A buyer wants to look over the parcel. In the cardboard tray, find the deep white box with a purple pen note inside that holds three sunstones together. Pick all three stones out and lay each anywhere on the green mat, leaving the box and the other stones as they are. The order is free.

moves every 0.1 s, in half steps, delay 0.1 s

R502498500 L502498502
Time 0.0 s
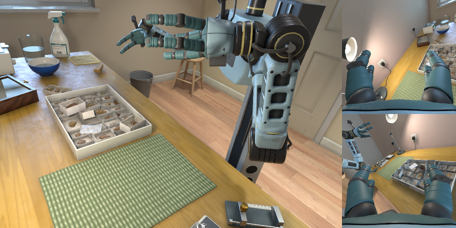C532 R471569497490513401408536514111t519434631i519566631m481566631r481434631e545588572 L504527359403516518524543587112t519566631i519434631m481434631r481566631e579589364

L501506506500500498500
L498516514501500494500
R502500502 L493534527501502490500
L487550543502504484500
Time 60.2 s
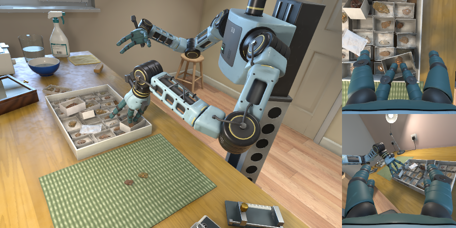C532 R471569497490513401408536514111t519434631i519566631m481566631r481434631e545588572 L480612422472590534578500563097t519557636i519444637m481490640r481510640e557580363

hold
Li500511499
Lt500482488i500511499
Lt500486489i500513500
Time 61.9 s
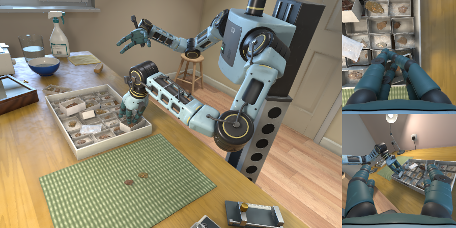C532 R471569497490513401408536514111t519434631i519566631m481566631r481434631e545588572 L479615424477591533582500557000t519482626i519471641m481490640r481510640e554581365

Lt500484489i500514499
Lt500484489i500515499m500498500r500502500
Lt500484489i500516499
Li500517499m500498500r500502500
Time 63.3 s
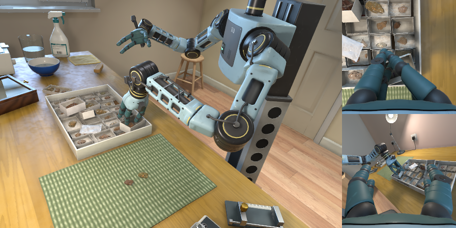C532 R471569497490513401408536514111t519434631i519566631m481566631r481434631e545588572 L479615424477591533582500557000t519478628i519468641m481481641r481518640e554581365

L502502500r500501500
L502508500m500499500
L502512500
L502514500
L502512500
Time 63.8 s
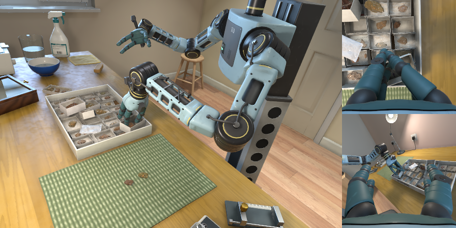C532 R471569497490513401408536514111t519434631i519566631m481566631r481434631e545588572 L479616424477591533582500557000t519478628i519468641m481479640r481521641e555582365

L502512500
Lm500499500
hold
hold
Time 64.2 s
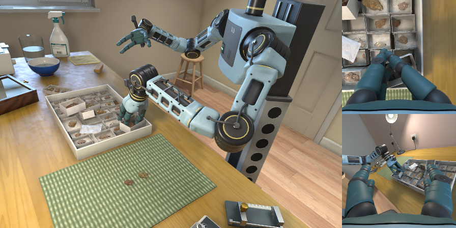C532 R471569497490513401408536514111t519434631i519566631m481566631r481434631e545588572 L479618424477591533582500557000t519478628i519468641m481479640r481521641e555582365

hold
Lt500489491i500515500m500502500r500498500
Lt500490492i500514500m500509500r500491499
Lt500490491m500510499r500490499
Lt500489490i500513500m500510499r500489499
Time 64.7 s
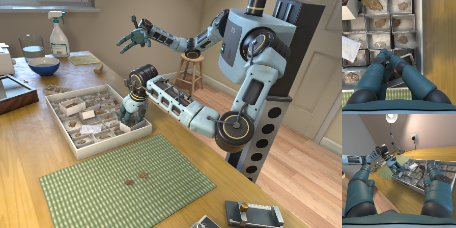C532 R471569497490513401408536514111t519434631i519566631m481566631r481434631e545588572 L479618424477591533582500557000t519479628i519468641m481479641r481520641e555582365

Lt500488488m500510498r500492499
Lt500489489i500512500m500510498r500491499
Lm500511498r500489498
Lt500489490m500514497
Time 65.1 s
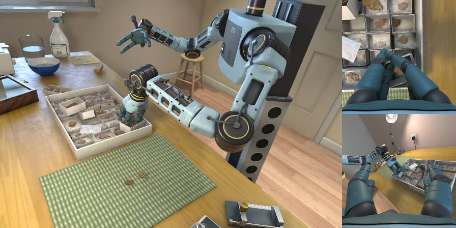C532 R471569497490513401408536514111t519434631i519566631m481566631r481434631e545588572 L479618424477591533582500557000t519480627i519468641m481483641r481516641e555582365

Lt500489491i500511500m500515497
Lt500490491m500513498
L502498500i500510500m500514497r500488498
L502492500t500490492m500516497
L502486500t500490492i500509499m500518496r500487497
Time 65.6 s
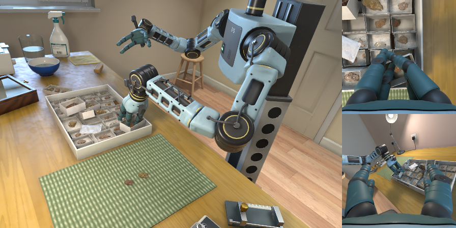C532 R471569497490513401408536514111t519434631i519566631m481566631r481434631e545588572 L479618424477591533582500557000t519481626i519469641m481484641r481516641e555582365

L502478498
L504468498t500491492m500518496
L504460498t500492493i500510498r500485497
L504456498i500511498m500517495r500482496
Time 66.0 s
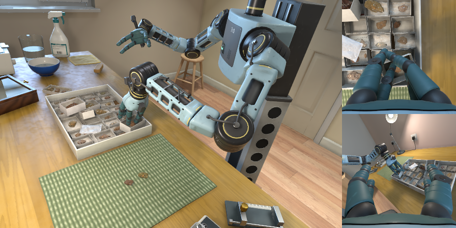C532 R471569497490513401408536514111t519434631i519566631m481566631r481434631e545588572 L479616424477591533582500557000t519480626i519469641m481486640r481517641e555581365

L504456498i500510498m500518495
L504466498r500479495
Li500509499m500516495r500478495
Lt500494494i500509500m500516495r500477494
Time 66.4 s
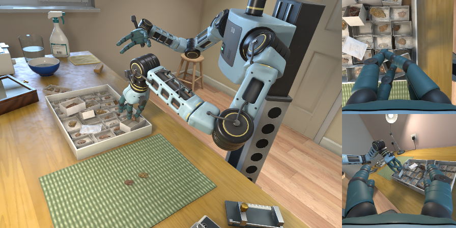C532 R471569497490513401408536514111t519434631i519566631m481566631r481434631e545588572 L479608424477591533582500557000t519479625i519469639m481488640r481518641e553580364

L502496498r500476493
Lt500494494r500475493
Lt500494494i500509500m500519495r500474492
hold
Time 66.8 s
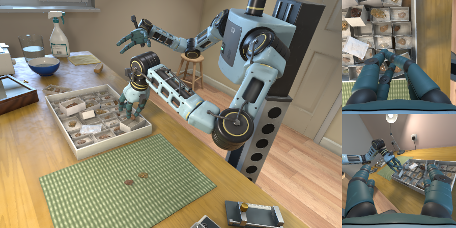C532 R471569497490513401408536514111t519434631i519566631m481566631r481434631e545588572 L479607423477591533582500557000t519479624i519469640m481485640r481515640e553579364

Lr500474492
L501498492500498500500m500522494r500474491
L501496478500494500500m500523493r500474491
L499492456500490500500m500524493
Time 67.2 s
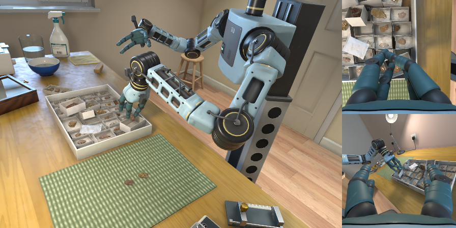C532 R471569497490513401408536514111t519434631i519566631m481566631r481434631e545588572 L479607423477591533582500557000t519480624i519470640m481483641r481512640e553579364

L498488431500484500500i500508499m500525493
L496488409500480500500r500474491
L496494393500474500500t500493495
L495504381500470500500i500508499m500527492r500474490
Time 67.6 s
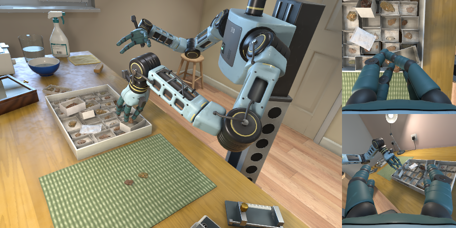C532 R471569497490513401408536514111t519434631i519566631m481566631r481434631e545588572 L479606416475591532579500562000t519480624i519470640m481483641r481512640e557577360

L494514373500464500500m500528492r500473490
L495522367500462500500t500493494m500529491
L496528361498462500500i500509500m500530491
L494530358498462500500t500494494m500531490e541464473
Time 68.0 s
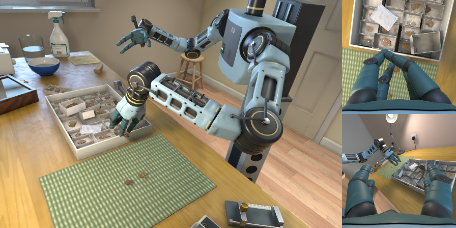C532 R471569497490513401408536514111t519434631i519566631m481566631r481434631e545588572 L477608395469591528566499576000t519479624i519470639m481483641r481511640e565572354

L494530356498462500500m500532490r500473490e535468478
L495526365498462500500i500509500m500533489
L498524379498464500500m500534488
L497522401498470502500m500535488r500472490
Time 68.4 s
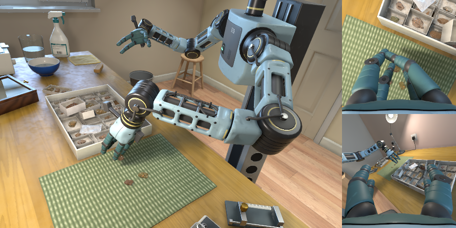C532 R471569497490513401408536514111t519434631i519566631m481566631r481434631e545588572 L476612375465591522551499586000t519480624i519470640m481483641r481512640e571567351

L499522423498478502500m500535487
L499526441498484502500i500508499m500536487r500471489
L501534456498490500500t500493495m500537486r500469489
L501538470m500537485r500468488
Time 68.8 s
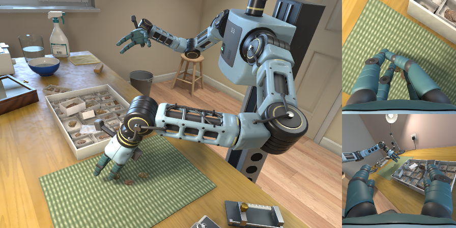C532 R471569497490513401408536514111t519434631i519566631m481566631r481434631e545588572 L475616358462591515536500593000t519480624i519470640m481486640r481514640e573566350

L502534482500496500500i500508499m500537485r500467488
L501524492
Lr500466487
L502504500i500509500m500537484
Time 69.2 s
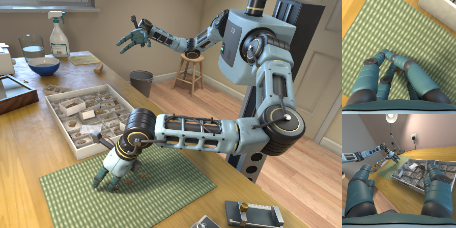C532 R471569497490513401408536514111t519434631i519566631m481566631r481434631e545588572 L475622354462591514534499594000t519479624i519470639m481487640r481515640e573568351

Lt500494494m500537484r500465487
Lr500464486
Li500509500m500538483r500463486
Lt500492494i500510500m500533486r500468488
Lt500503500i500494500m500497500r500503500
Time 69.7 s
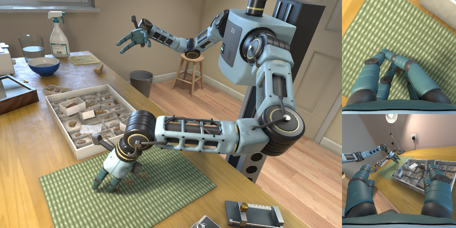C532 R471569497490513401408536514111t519434631i519566631m481566631r481434631e545588572 L475623354461591514533500594000t519480624i519470640m481488640r481515641e573568351

Lt500505500i500495500
Lt500506502r500503500
Lt500505502i500496500m500497500r500503500
Lt500505502
